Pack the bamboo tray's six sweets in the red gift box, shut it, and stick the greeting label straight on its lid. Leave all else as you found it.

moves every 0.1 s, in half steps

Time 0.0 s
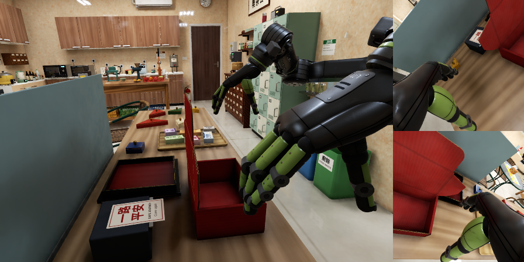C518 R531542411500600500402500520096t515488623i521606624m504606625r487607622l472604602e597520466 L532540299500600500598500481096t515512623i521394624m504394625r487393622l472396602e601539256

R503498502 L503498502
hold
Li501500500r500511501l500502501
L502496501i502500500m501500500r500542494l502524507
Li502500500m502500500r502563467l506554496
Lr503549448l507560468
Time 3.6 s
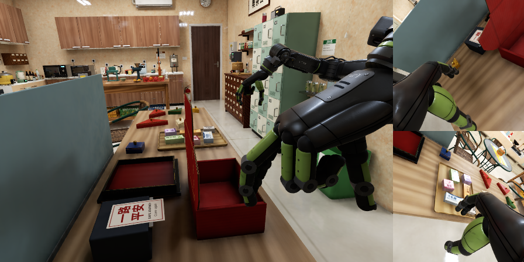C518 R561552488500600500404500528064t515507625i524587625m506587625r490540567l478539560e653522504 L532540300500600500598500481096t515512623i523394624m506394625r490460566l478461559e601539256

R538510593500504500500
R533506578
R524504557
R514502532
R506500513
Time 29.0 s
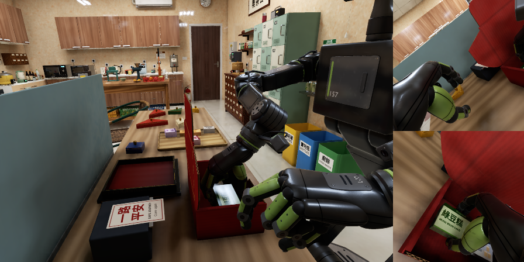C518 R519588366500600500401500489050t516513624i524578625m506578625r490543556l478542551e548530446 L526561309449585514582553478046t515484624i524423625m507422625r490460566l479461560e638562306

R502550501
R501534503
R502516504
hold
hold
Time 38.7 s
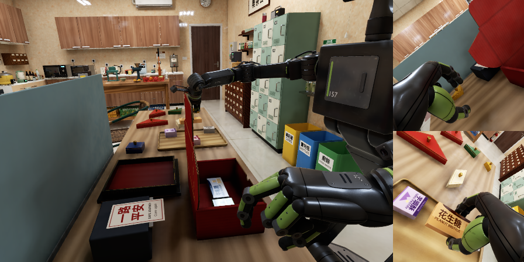C518 R494577523500600500479500598046t515514624i524575625m506576625r490541559l479541554e566523535 L526560310449585514582553478046t515484624i524423625m507422625r490460566l479461560e638562306

R514444445500464500500
R518464427500464500500r500501498l500501498
R523480411500464500500
R528492403500464500500
R528496398500464500500r499501499l500500499
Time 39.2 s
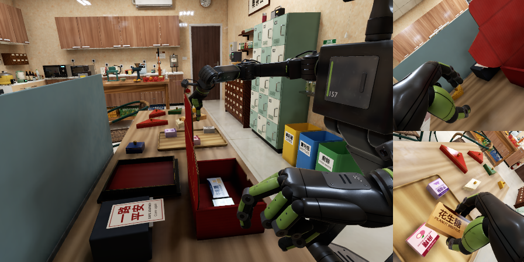C518 R499570501499600500447500585046t515514624i524575625m506576625r490542557l478542552e566521535 L526561310449585514582553478046t515484624i524423625m507422625r490460566l479461560e638562306

R528496398500466500500
R528496398501466498500
R527498400499464497500e472496472
R527496400498464499500
R527496400500464500500
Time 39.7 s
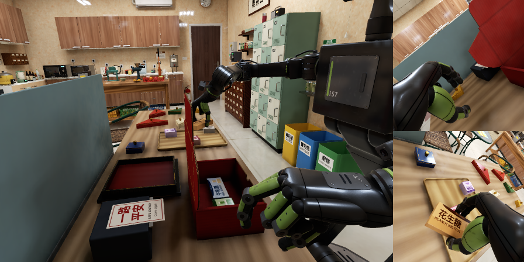C518 R506570474500600500423500563046t515514624i524575625m506576625r490542556l478541551e559521528 L526561310449585514582553478046t515484624i524423625m507422625r490460566l479461560e638562306

R528496398500464500500
R527496400500466500500
R525496399498466499500
R523498399498466499500
R519498397499468502500
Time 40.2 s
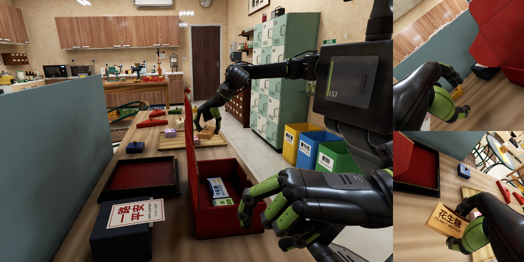C518 R513570446500600500407500536046t515514624i524575625m506576625r490542556l478541551e550522514 L526561310449585514582553478046t515484624i524423625m507422625r490460566l479461560e638562306

R517498398499472502500
R512498398500472500500
R509500398500474500500
R508500397498476499500
R506500396497476501500t502509499
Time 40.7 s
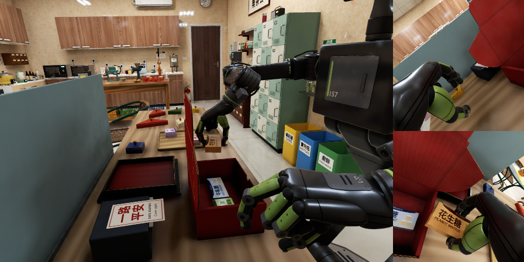C518 R515570417501600500401501512046t515514624i524575625m506576625r490542556l478541551e543523493 L526561309449585514582553478046t515484624i524423625m507422625r490460566l479461560e638562306

R505500398499478502500
R504502400499478502500
R505500403499478502500
R504500407500480500500
R504500428498484499500
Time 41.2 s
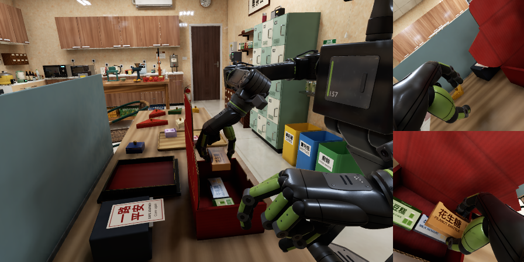C518 R516571390500600501400500492046t516514624i524575625m506575625r490542556l478541551e541522471 L526561309449585514582553478046t515484624i524423625m507422625r490460566l479461560e638562306

R504500451497488501500
R503498476
hold
hold
hold
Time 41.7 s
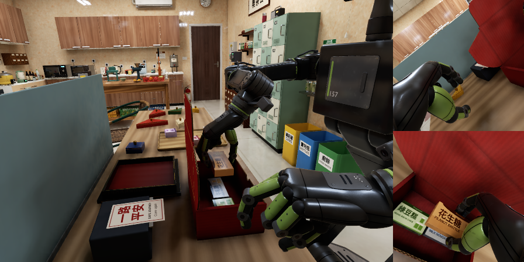C518 R516571386500600500401500488046t516514624i524575625m506575625r490542556l478541551e541522466 L526561310449585514582553478046t515484624i524423625m507422625r490460566l479461560e638562306

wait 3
R501498505
hold
hold
Rt500509499
hold
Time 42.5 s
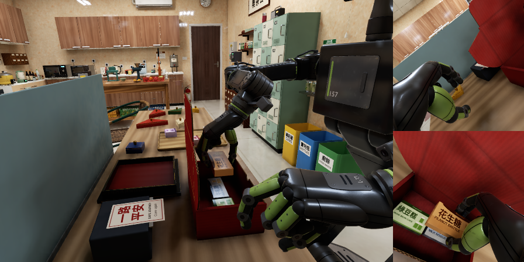C518 R516571386500600500401500488046t516514624i524575625m506575625r490542556l478541551e541522466 L526561309449585514582553478046t515484624i524423625m507422625r490460566l479461560e638562306

R502504504
R502520504
R501540505
R500556504
R501560503
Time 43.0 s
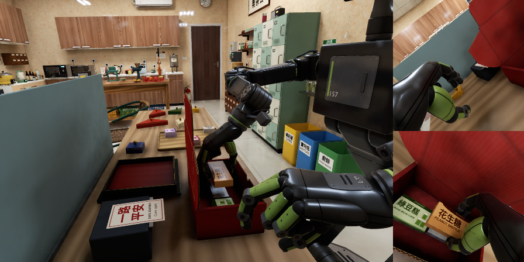C518 R516582386500600500401500488046t515514624i524575625m506575625r490542556l478541551e542526467 L526561309449585514582553478046t515484624i524423625m507422625r490460566l479461560e638562306

R502554501
R501542503e506530494
R501532503
R501520503
hold
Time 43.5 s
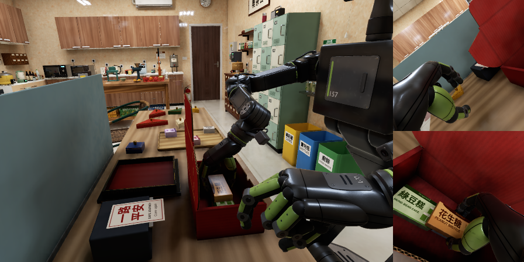C518 R516591386500600500401500488046t515514624i524575625m506575625r490542556l478541551e543533466 L526561309449585514582553478046t515484624i524423625m507422625r490460566l479461560e638562306

hold
R502500504t500507500i500495500m500498500
Rt500502500i500498500m500499500
Rt500499500i500501500m500501500
Rt500497500i500503500m500503500
Rt500495500i500505500m500505500
Rt500492500i500511500m500509500r500500503l500499504
Rt500495500i500509500r500499504l500499503
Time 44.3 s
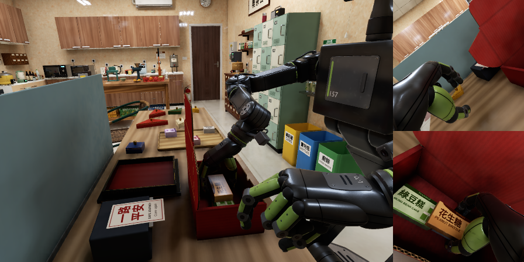C518 R516591386500600500401500488062t515507625i524584626m506583625r490542558l478541553e543533466 L526561309449585514582553478046t515484624i524423625m507422625r490460566l479461560e638562306

Rt500498500m500505500r500498507l501498506
R502494501l501500503
R502476501t500501500r500501503l500500503
R502452501r500500502l500500502
R501428503r500500502l501499502
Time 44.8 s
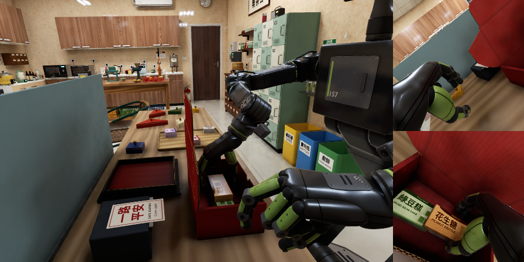C518 R516585386500600500401500488065t515507625i524587626m506586625r490541564l478540558e543530466 L526561309449585514582553478046t515484624i524423625m507422625r490460566l479461560e638562306

R502418508l501500501
R502428536l501500501
R499446567r500499501
R499470592
R499486604e504500598
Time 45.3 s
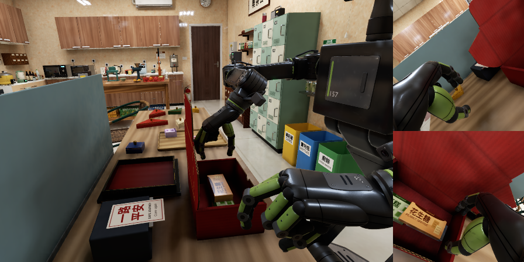C518 R516571401499600500401499488065t515507625i524587626m506586625r490540566l479539560e541522479 L526561310449585514582553478046t515484624i524423625m507422625r490460566l479461560e638562306

R500494609
R500496609
R498496608
R498496608501502498500
R500496609
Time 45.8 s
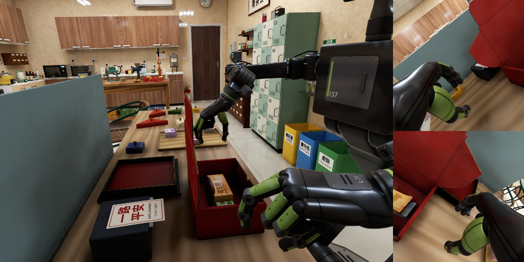C518 R515570431500600500401500489065t515507625i524587626m506586625r490540566l479539560e547521508 L526561309449585514582553478046t515484624i524423625m507422625r490460566l479461560e638562306

R500498609
R500500609
R503500609
R503500609500502500500
R503502609
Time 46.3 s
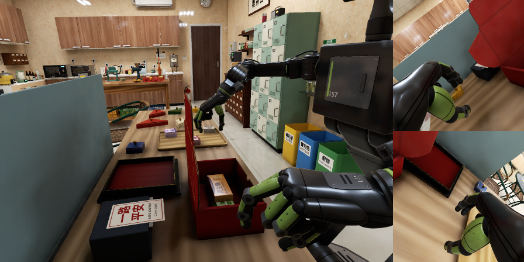C518 R515570460500600500401500490065t515507625i524587626m506586625r490540566l479539560e564520533 L526561310449585514582553478046t515484624i524423625m507422625r490460566l479461560e638562306

R503504609
R504504607498502499500
R504504607
R503502609499502502500
R503502609
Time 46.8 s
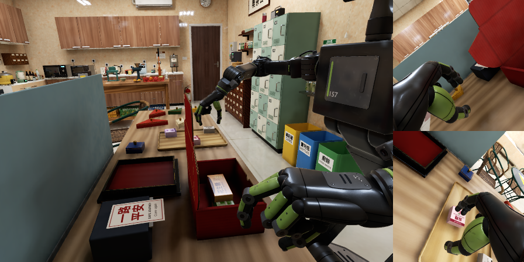C518 R516572489500600500400500491065t515507625i524587626m506586625r490540566l479539560e587518549 L526561310449585514582553478046t515484624i524423625m507422625r490460566l479461560e638562306

R504504607
R504504607
R505504608500502500500
R504502610
R504504607
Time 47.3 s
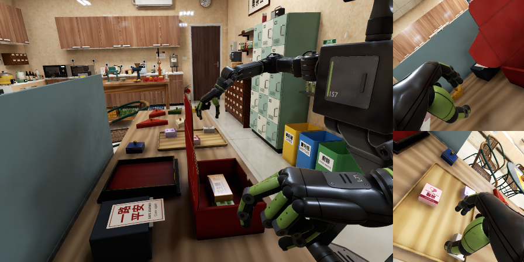C518 R517573518500600500400500492065t515507625i524587626m506586625r490540566l479539560e606514555 L526560310449585514582553478046t515484624i524423625m507422625r490460566l479461560e638562306

R503514600502502501500
R502526587e527500505
R502538555
R502538524
R501524505
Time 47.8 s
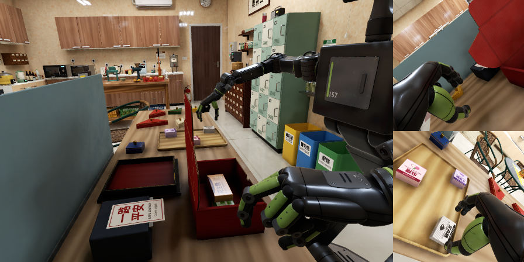C518 R517581534500600500400500492065t515507625i524587626m506586625r490540566l479539560e611514556 L526560310449585514582553478046t515484624i524423625m507422625r490460566l479461560e638562306

R501508498
hold
hold
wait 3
R499496497
hold
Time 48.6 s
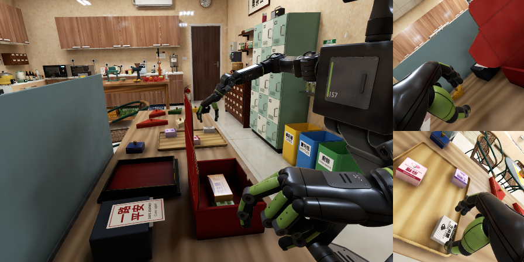C518 R517582533500600500400500492065t515507625i524587626m506586625r490540566l479539560e611514556 L526560310449585514582553478046t515484624i524423625m507422625r490460566l479461560e638562306

hold
R501498498
hold
R502508501500502500500
R501524503500506500500
R501538503
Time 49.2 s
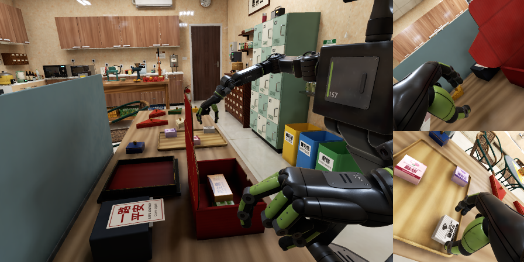C518 R517585533500600500400500495065t515507625i524587626m506586625r490540566l479539560e610514556 L526560310449585514582553478046t515484624i524423625m507422625r490460566l479461560e638562306

R501544503499504502500
R501544503
R500538500
R503526499
R500510500
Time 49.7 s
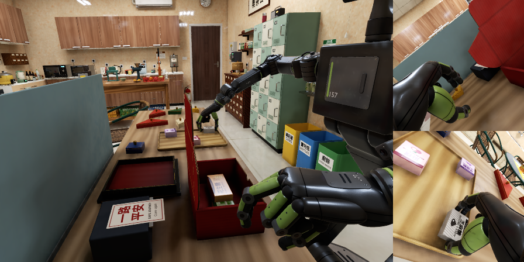C518 R517595534500600499400500496065t515507625i524587626m506586625r490540566l479539560e607515555 L526560310449585514582553478046t515484624i524423625m507422625r490460566l479461560e638562306

hold
hold
R503498499
Rt500505500i500496500m500495501
hold
Ri500496500m500495500
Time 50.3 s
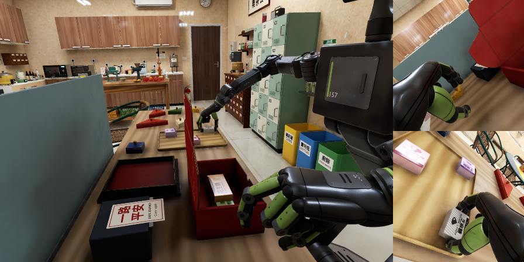C518 R517595534500600500400500496057t515511625i524583626m506582626r490540566l479539560e607515555 L526560310449585514582553478046t515484624i524423625m507422625r490460566l479461560e638562306

Rt500504500i500496500m500494500
Rt500499500i500495500m500499500
Ri500495500
Rt500503500i500500499m500498499
Rt500509500i499499500m500495499r500501498l500500498
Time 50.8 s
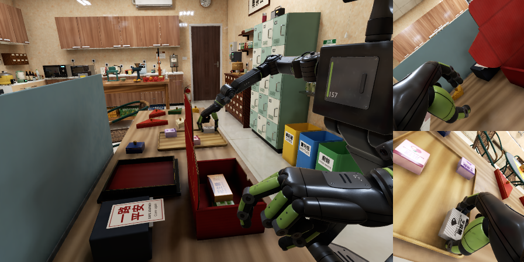C518 R517595534500600500400500496056t515510625i524580625m506580625r490540566l479539559e607515555 L526560310449585514582553478046t515484624i524423625m507422625r490460566l479461560e638562306

Rt500511499i499498500m500495499r500500497
Rr500500497l501500497
R501486498i500496499m500494499r500500497
R501464498r500500497l501500498
R501438498r500500497l500500498
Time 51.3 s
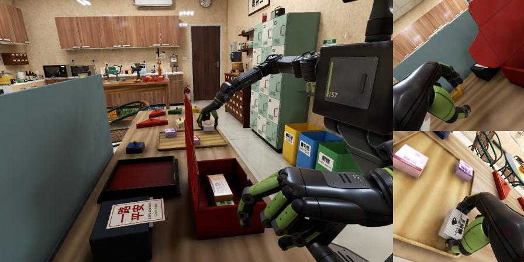C518 R517591534500600500400500496054t515511624i524580625m506580625r490540562l479539556e608514555 L526560310449585514582553478046t515484624i524423625m507422625r490460566l479461560e638562306

R501416494500498500500
R501408475r500501497l500500498
R502414450500498500500
R500436426500498500500r500501497l500501498
R498466406501498498500
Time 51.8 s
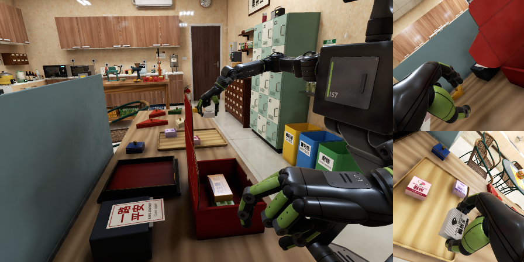C518 R517571522500600500400500495054t515511624i524580625m506580625r490541558l479540553e610513556 L527560310449585514582553478046t515484624i524423625m507422625r490460566l479461560e638562306

R497486396501498498500
R497494391r500501499l500501499
R497496391500498500500
R499498392498496499500e428512480
R499498392r499501499e422508474
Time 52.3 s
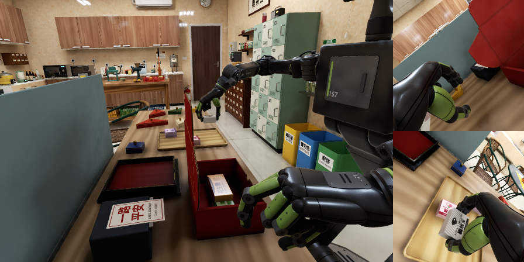C518 R516570493500600500400500493054t515511624i524580625m506580625r490542556l478541551e594517552 L526560310449585514582553478046t515484624i524423625m507422625r490460566l479461560e638562306

R499496392500498500500e417508467
R501496393e415510459
R501496393500498500500e412510448
R501496393
R500496395500498500500
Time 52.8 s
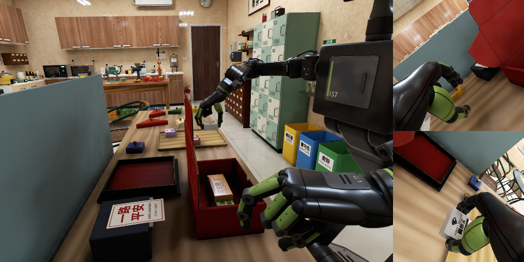C518 R515569464500600500400500492054t515511624i524580625m506580625r490542556l478541551e571519540 L526561310449585514582553478046t515484624i524423625m507422625r490460566l479461560e638562306

R500498395
R501498393500498500500
R501498393
R501498396500498500500
R501500396
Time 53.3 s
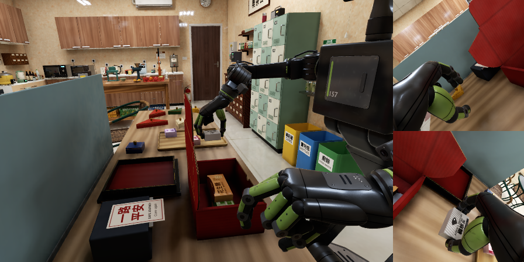C518 R515570435500600500400500490054t515511624i524580625m506580625r490542556l478541551e552522517 L526561310449585514582553478046t515484624i524423625m507422625r490460566l479461560e638562306

R501500396
R502500394499498502500
R501502396
R502502399500498500500
R503500402
